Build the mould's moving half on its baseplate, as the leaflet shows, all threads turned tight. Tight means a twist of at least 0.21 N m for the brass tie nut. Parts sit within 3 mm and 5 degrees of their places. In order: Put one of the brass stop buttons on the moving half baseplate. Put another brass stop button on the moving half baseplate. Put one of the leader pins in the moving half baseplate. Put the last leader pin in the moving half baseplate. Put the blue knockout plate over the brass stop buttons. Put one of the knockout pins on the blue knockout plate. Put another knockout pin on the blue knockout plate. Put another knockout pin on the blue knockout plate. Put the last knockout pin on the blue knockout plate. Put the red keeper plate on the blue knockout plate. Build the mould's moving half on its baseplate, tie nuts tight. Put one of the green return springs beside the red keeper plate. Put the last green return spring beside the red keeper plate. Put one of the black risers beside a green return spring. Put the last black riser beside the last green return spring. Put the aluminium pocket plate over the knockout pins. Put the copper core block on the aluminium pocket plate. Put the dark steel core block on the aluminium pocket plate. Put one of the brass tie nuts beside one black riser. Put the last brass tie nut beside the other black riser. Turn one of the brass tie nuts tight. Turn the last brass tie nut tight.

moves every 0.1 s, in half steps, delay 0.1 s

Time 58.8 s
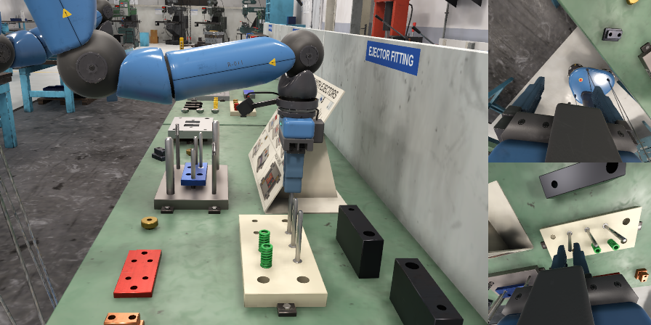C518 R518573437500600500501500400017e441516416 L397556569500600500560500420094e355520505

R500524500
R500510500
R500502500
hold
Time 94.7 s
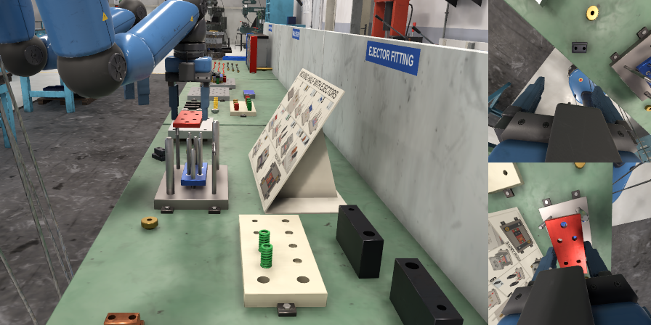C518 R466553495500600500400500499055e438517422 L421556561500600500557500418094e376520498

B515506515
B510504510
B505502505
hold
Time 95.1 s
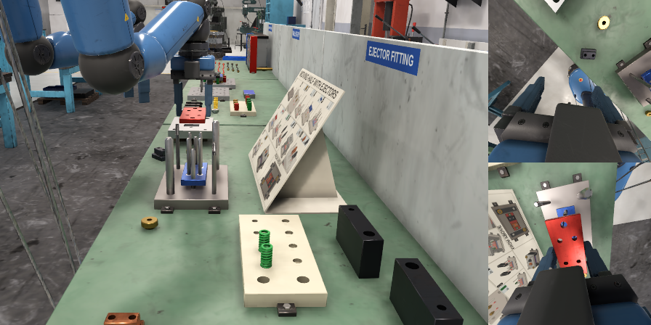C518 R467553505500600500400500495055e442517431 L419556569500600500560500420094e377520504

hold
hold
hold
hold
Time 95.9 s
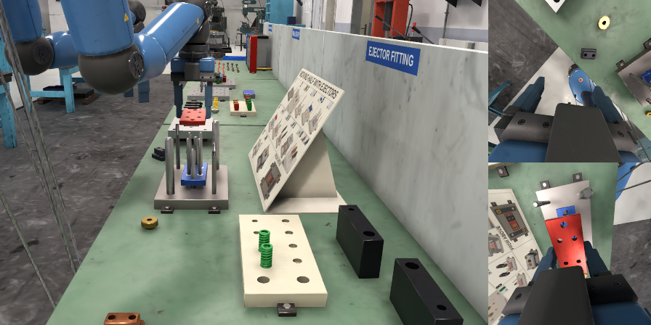C518 R467554504500600500400500495055e443517431 L419556568500600500560500420094e377520504

R500524494
R500520497
R500514500500502500500
R500512500
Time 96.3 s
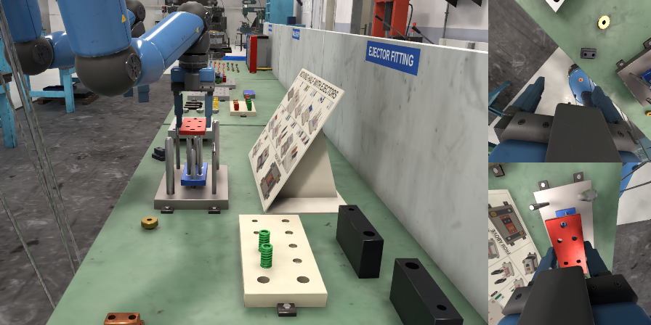C518 R467560503500600500400500496055e442517429 L419556568500600500560500420094e377520504

R500510500
R499504499
hold
hold
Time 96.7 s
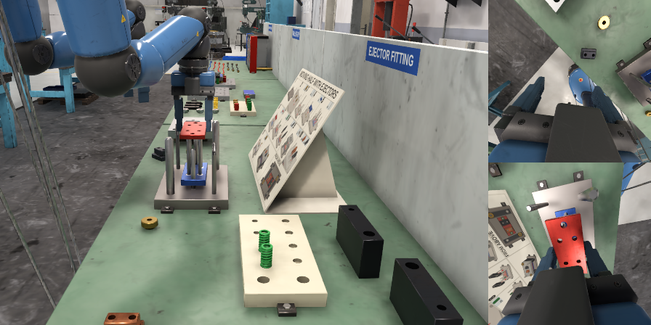C518 R467561503500600500400500496055e442518429 L419556568500600500560500420094e377520504

R500498500
R500500500
R501508501500498500500
R501518501
R500524500
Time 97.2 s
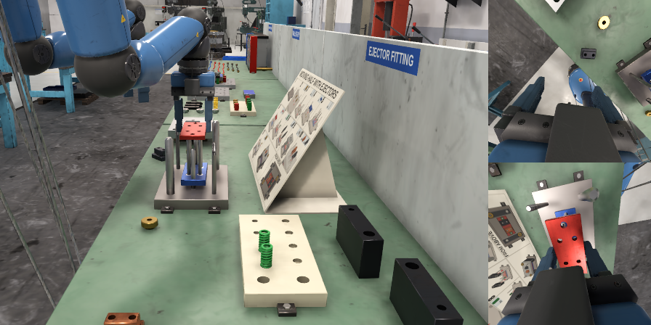C518 R467562503500600500400500496055e442518429 L419556568500600500560500420094e377520504

R499524499
R500526500
R500530500
R500544500
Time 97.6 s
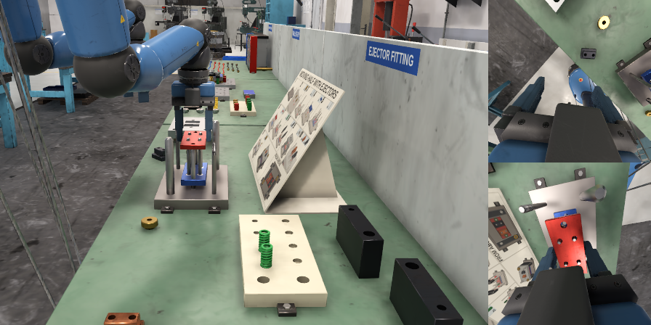C518 R467568503500600500400500495055e442518428 L419556568500600500560500420094e377520504

R500556500
R500558500
R500552500
R500536500
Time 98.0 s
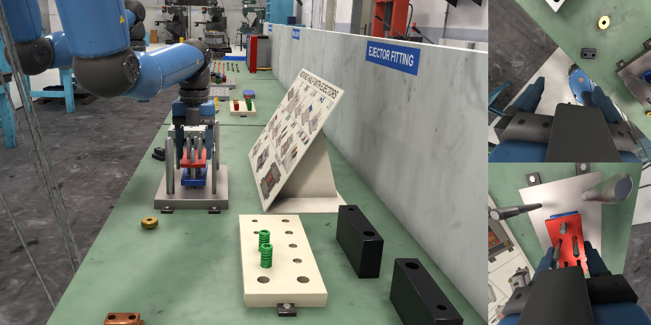C518 R467580503500600500400500495055e442518428 L419556568500600500560500420094e377520504

R500520500
R500508500
hold
hold
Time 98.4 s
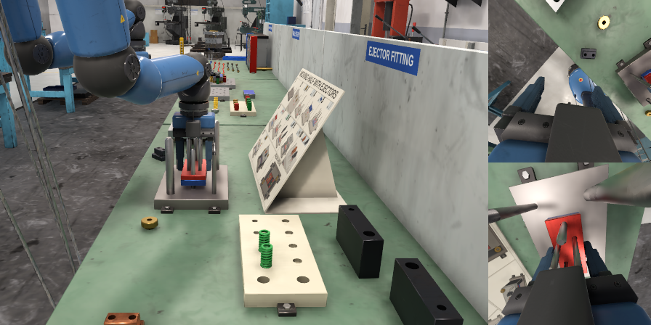C518 R467585504500600500400500495055e442518428 L419556568500600500560500420094e377520504

R499502499500500500511
hold
hold
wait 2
R500500500
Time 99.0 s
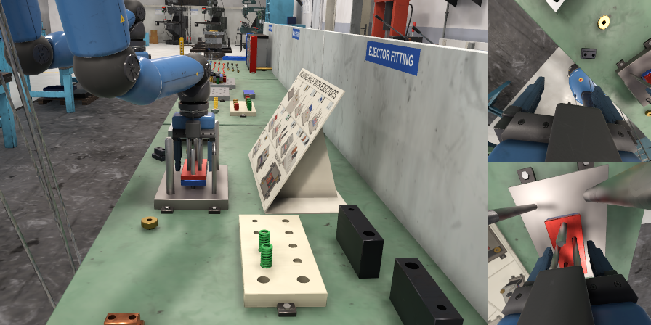C518 R467586503500600500400500495066e442518428 L419556568500600500560500420094e377520504

R500490500
R501470499
R502442496500498500500
R503414492500494500500
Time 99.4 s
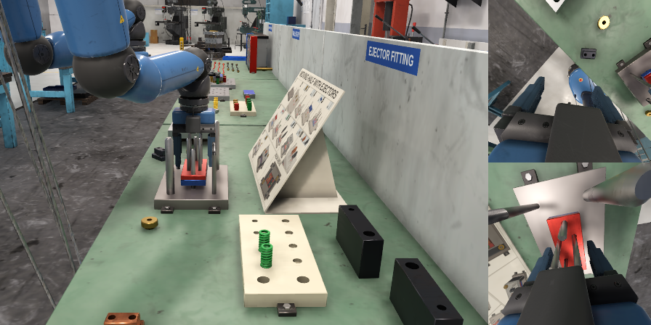C518 R467581503500600500400500495066e442518428 L419556568500600500560500420094e377520504

R511402476500486500500
R521410451500474500500
R533436424500458500500
R546466399497442500500
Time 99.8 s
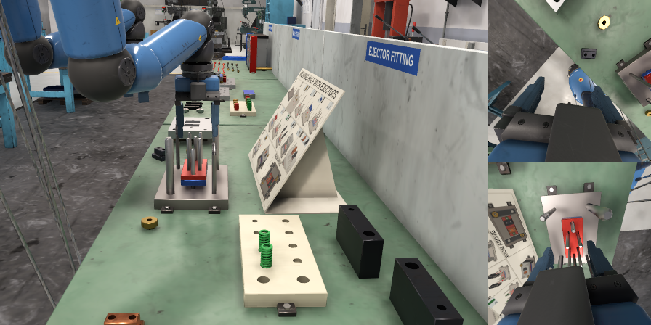C518 R471562496500600501402501480066e441519424 L419556568500600500560500420094e377520504

R553490382497432500500
R554506378499430499500
R553520379499430499500
R553532382499430499500
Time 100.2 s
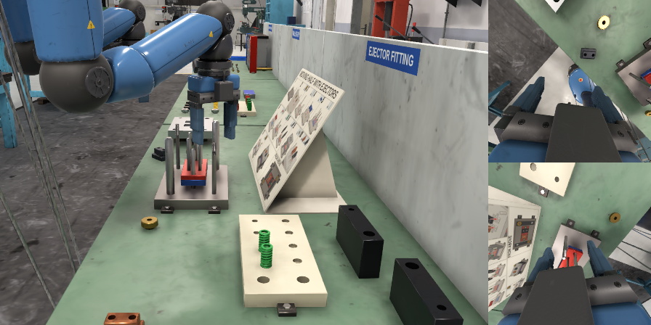C518 R482560471500600501424501436066e436520410 L419556568500600500560500420094e377520504

R552540385497432500500
R552542385497432500500
R553544382499432499500
R553544382499434499500
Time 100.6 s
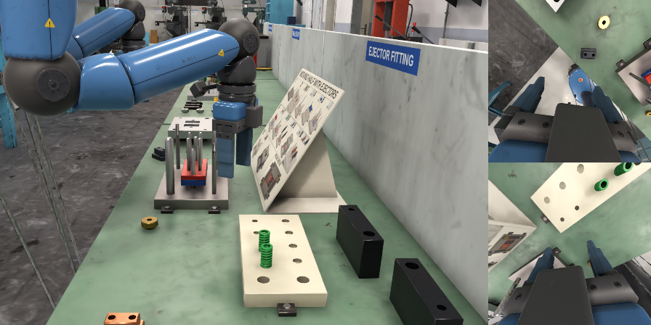C518 R493568446499600501465501406066e428520403 L419556568500600500560500420094e377520504

R548540392499438499500
R540534407499446499500
R532526428497460497500
R521518451497472497500
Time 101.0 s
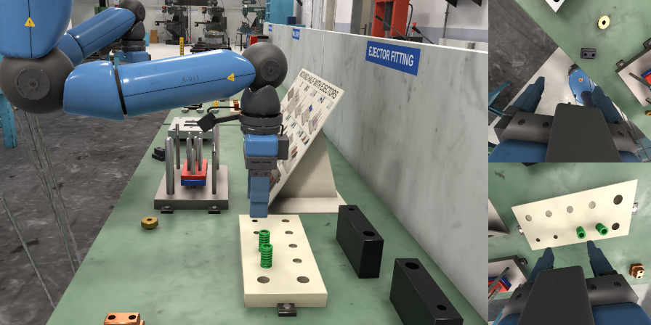C518 R503576425499600501507501400066e425520405 L419556568500600500560500420094e377520504

R513510472497484500500
hold
hold
hold
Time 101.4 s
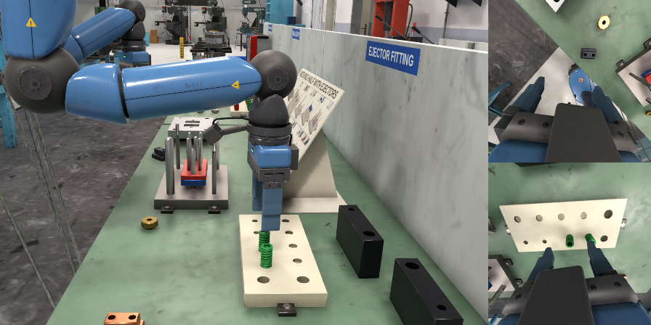C518 R505578420500600500517500402066e427520406 L419556568500600500560500420094e377520504

R499500499500500500470
hold
R500500500
hold
hold
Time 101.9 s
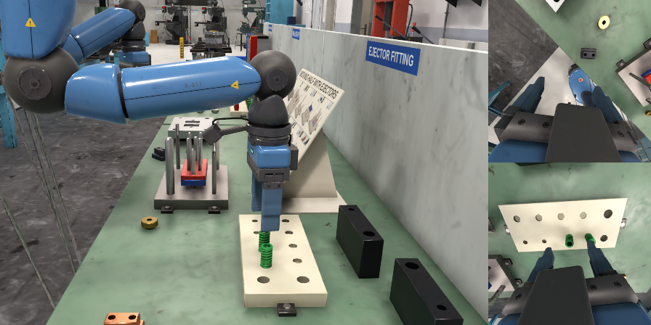C518 R505578420500600500517500402061e426520406 L419556568500600500560500420094e377520504

hold
hold
hold
R500506500
R500518500
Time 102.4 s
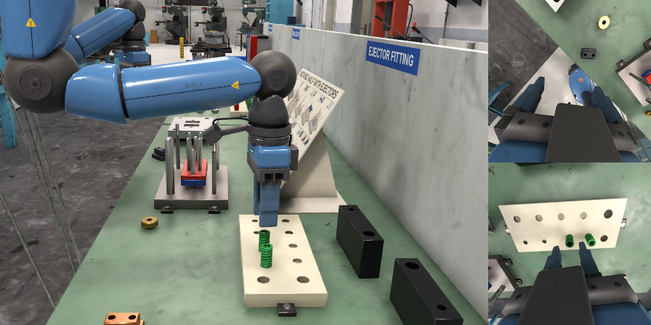C518 R505578420500600500517500402036e426520406 L419556568500600500560500420094e377520504

R501530499
R501540499
R500538500499500499500
R500526500
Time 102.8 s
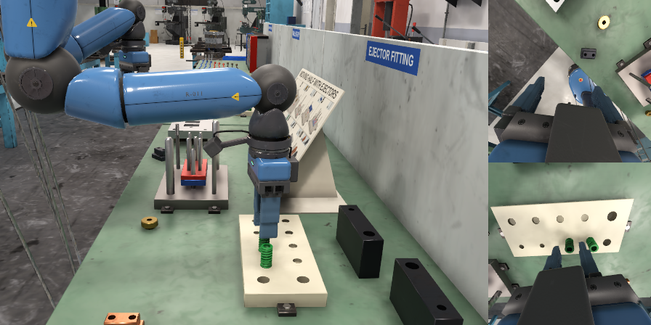C518 R505584419499600500517500402036e427520406 L419556568500600500560500420094e377520504

R500514500
hold
R500500500
hold
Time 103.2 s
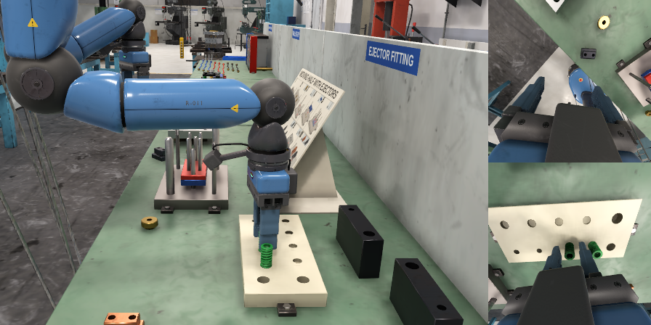C518 R505588420500600499517499402036e427520406 L419556568500600500560500420094e377520504

hold
hold
hold
R499500499
hold
hold
hold
R500498500500500500464
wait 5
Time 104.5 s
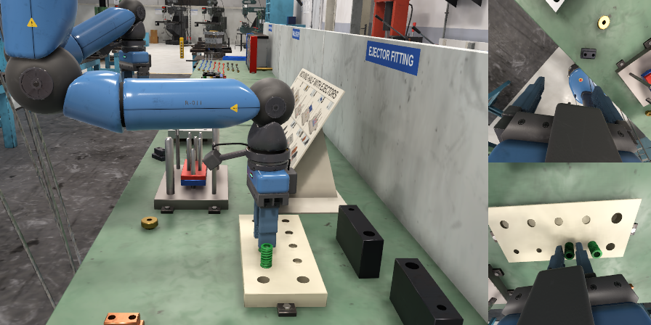C518 R505588419500600499517499402018e427520406 L419556568500600500560500420094e377520504

hold
hold
R500490500
R499472501500498500500
R492452515500494500500
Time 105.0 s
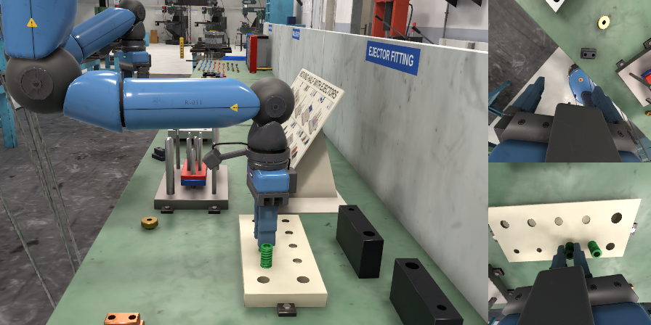C518 R505587419500600499517499402018e427520406 L419556568500600500560500420094e377520504

R484432536500486500500
R476428560501474501500
R466438585501462501500
R460448601501456501500
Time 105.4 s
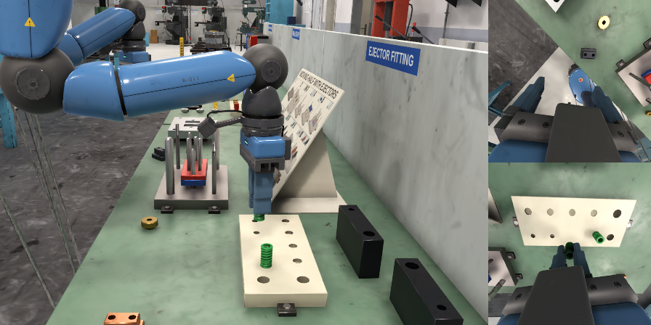C518 R502574427500600500528499404018e425520405 L419556568500600500560500420094e377520504

R457452607501456501500
R459452607501456501500
R459454607501454501500
R458456608501454501500
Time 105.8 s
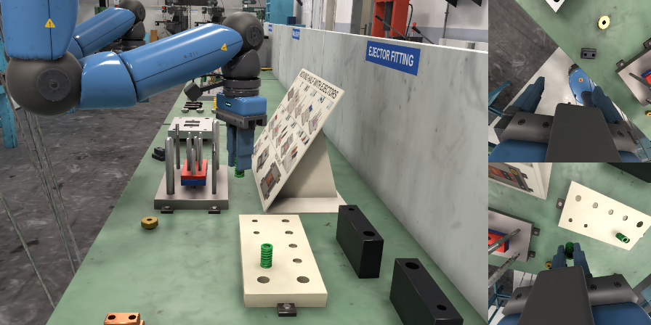C518 R493563449501600499558499418018e430520404 L419556568500600500560500420094e377520504

R456462610501454501500
R455472611501452501500
R455480614501450501500
R455486617501450501500
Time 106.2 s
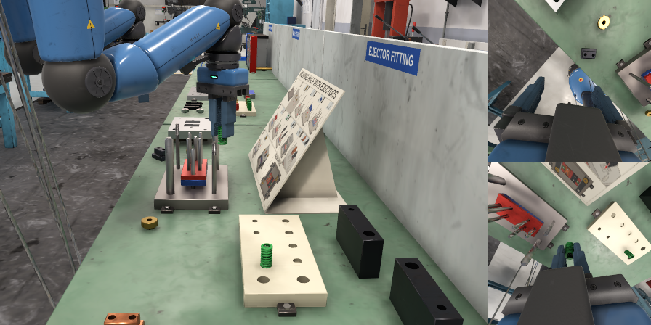C518 R484555473500600500582499443018e438520412 L419556568500600500560500420094e377520504

R453490615501452501500
R453494615501452501500
R455500614501452501500
R461516600501458501500
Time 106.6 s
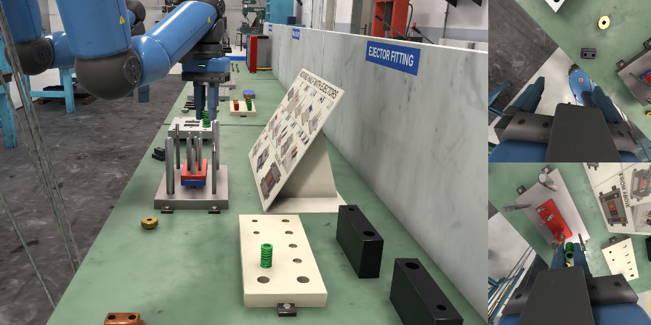C518 R474553498500600500597500477018e444518428 L419556568500600500560500420094e377520504

R469536576503466500500
R481544550503478500500
R492538526501488501500
R497524511
